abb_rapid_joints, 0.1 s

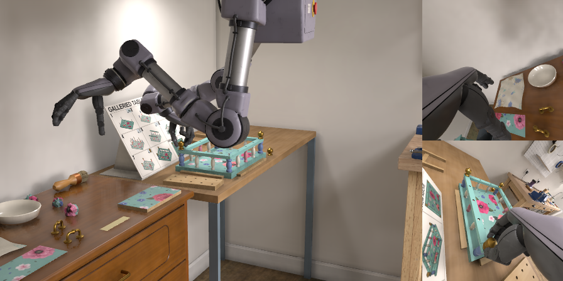R joints 26 5 52 -19 -106 140, 442 -404 111, 1 0 -100, -80 -60 -1, 18, tips 14 29 124, 22 62 125, 5 62 125, -12 43 56, -28 40 50. L joints 0 8 130 155 87 -164, 465 288 315, 12 34 -93, -88 -40 -26, 96, tips 15 12 123, 26 -105 124, 5 -106 125, -16 -106 122, -40 -102 103. Torso joints 667. Base. Camera -279 1528 604, 29 -93 -23, -96 -29 -1
T_ROB_R: MoveAbsJ [25.9,5.0,52.2,-19.1,-106.1,139.5], vmax, fine, tool0;
T_ROB_R: g_MoveTo 18.0;
T_ROB_R: Set_thumb [14.2,28.7,124.3];
T_ROB_R: Set_index [21.8,61.8,125.4];
T_ROB_R: Set_middle [5.0,61.6,125.5];
T_ROB_R: Set_ring [-11.8,42.6,55.7];
T_ROB_R: Set_little [-27.7,40.1,50.4];
T_ROB_L: MoveAbsJ [0.0,8.0,130.0,154.8,86.7,-164.1], vmax, fine, tool0;
T_ROB_L: g_MoveTo 96.0;
T_ROB_L: Set_thumb [15.0,12.0,123.1];
T_ROB_L: Set_index [25.9,-105.4,124.4];
T_ROB_L: Set_middle [5.0,-106.2,125.3];
T_ROB_L: Set_ring [-16.1,-106.3,121.7];
T_ROB_L: Set_little [-39.7,-102.0,103.2];
Set_torso [667.3];
Set_base [0.0,0.0,0.0];

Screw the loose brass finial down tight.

T_ROB_R: MoveAbsJ [31.0,6.5,45.1,-11.2,-109.1,151.8], vmax, fine, tool0;
T_ROB_R: g_MoveTo 3.3;
T_ROB_R: Set_thumb [17.3,43.4,120.3];
T_ROB_R: Set_index [20.8,52.9,122.6];
T_ROB_R: Set_middle [5.0,53.7,122.5];
T_ROB_R: Set_ring [-11.6,42.7,55.6];
T_ROB_R: Set_little [-27.5,40.2,50.3];
T_ROB_L: MoveAbsJ [0.1,8.0,130.0,154.9,86.9,-164.1], vmax, fine, tool0;
Set_base [0.0,-0.1,0.0];
